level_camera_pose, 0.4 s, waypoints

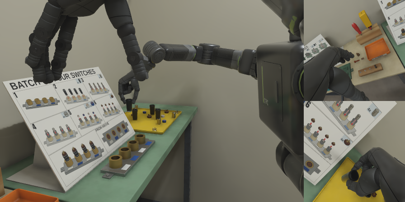R -99 219 978, 0 100 -1, -98 0 17, 11, tips 15 28 124, 16 63 125, 6 44 65, -9 41 58, -21 40 52. L -73 32 315, 0 100 0, 99 0 -13, 96, tips 15 12 123, 21 -106 124, 4 -106 125, -13 -107 122, -28 -104 102. Base. Camera 343, 0 22 98, 100 2 0
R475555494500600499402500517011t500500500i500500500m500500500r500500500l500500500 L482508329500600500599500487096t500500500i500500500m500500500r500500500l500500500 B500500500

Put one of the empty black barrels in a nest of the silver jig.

R484554473500600499402500518000t501519495i502483494m500501498r499500499l500501499
